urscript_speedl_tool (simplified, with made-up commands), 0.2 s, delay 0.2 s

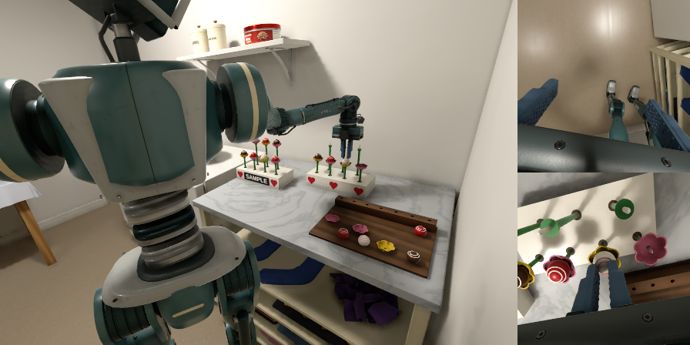R 340 340 952, 0 100 0, 76 0 -65, 13. L -699 239 779, 0 100 0, 92 0 38, 110. Base. Camera 508, -3 38 92, 100 8 0

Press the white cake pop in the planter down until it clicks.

right: speedl(in_tool([0.000, -0.001, 0.037, 0.00, 0.00, 0.00]), a=5)
right: rq_move(225)
left: speedl(in_tool([0.000, 0.000, 0.000, 0.00, 0.00, 0.00]), a=5)
left: rq_move(0)
set_base([0.000, 0.000, 0.00])
